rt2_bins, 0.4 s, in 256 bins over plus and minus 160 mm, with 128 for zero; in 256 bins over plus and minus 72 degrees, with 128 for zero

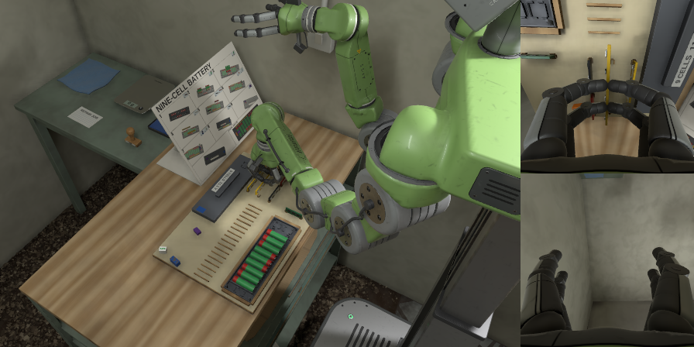R 613 -184 549, 98 0 -18, 0 100 0, 126, tips 18 -74 147, 18 74 147, -18 74 147, -18 -74 147. L 515 -87 68, 1 0 -100, 100 0 1, 0, tips 18 8 130, 18 -7 130, -18 -7 131, -18 8 131. Base. Camera 51 703 1120, 35 -57 -75, -85 -52 0

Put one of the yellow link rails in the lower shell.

0 128 128 128 128 128 128 0 128 128 128 128 128 128 128 128 128 128 128 128 106 199 135 128 128 128 255 128 128 128 128 128 128 128 128 128 128 128 128 128 128 128
